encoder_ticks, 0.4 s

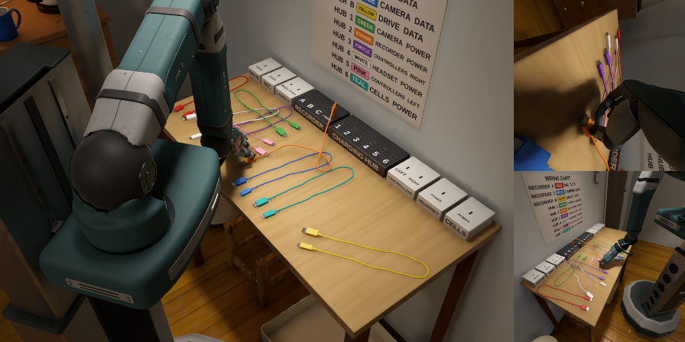R joints -92 65 113 -51 -54, 63 533 5, 48 43 -77, -67 74 0, 0, tips 17 40 105, 20 51 107, 6 44 67. Torso joints 699. Base. Camera 437 -427 897, -26 68 -68, 95 31 -5
1005,2792,3339,1468,1429,0,17,40,105,20,51,107,6,44,67,699,0,0,2048

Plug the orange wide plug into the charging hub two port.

1007,2796,3340,1458,1427,0,18,40,105,20,50,107,6,44,68,699,0,0,2048
